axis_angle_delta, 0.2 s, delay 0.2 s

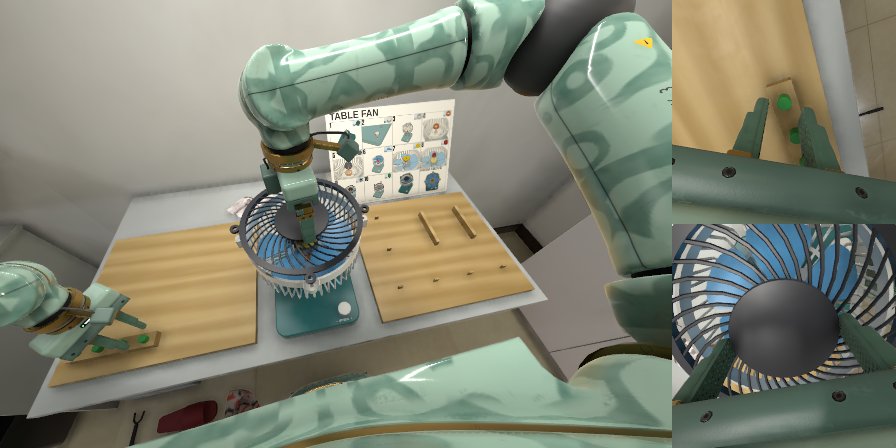R 415 -13 1048, 0 0 -100, -99 -12 0, 102. L 331 377 862, -8 -12 -99, -84 54 0, 30. Base. Camera 139 -16 1368, 59 -14 -79, -22 -98 0

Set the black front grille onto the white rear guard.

right position: 0.0 0.0 -0.3; rotation: 1.00 -0.02 -0.01 0.3; gripper: 9.2
left position: 0.0 0.0 0.0
base: 0.0 0.0 0.0
